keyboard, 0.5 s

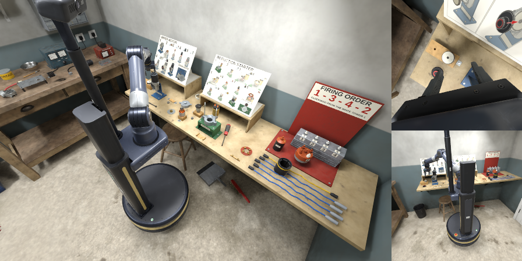R -389 784 1421, -3 95 32, 99 -2 12, 71. Base. Camera 1771, 0 73 69, 100 0 0

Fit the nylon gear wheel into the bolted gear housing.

> a31 f49 w21 i1 q2 j1
